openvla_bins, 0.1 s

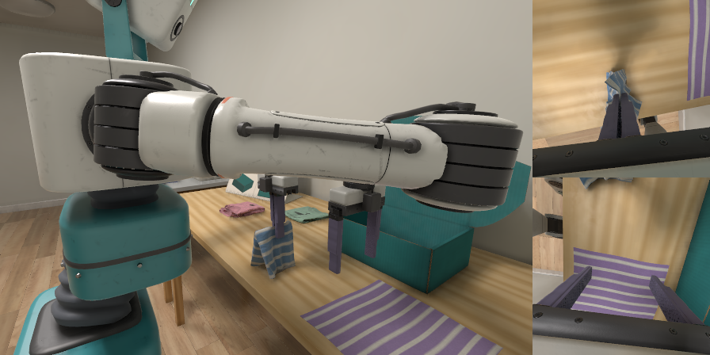R 195 181 606, 0 98 20, 83 -11 54, 110. L 34 153 752, 4 99 15, 52 11 -84, 3. Base. Camera 405, 0 -98 -20

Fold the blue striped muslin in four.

128 128 128 128 128 128 219 124 122 134 118 128 121 0 128 128 128
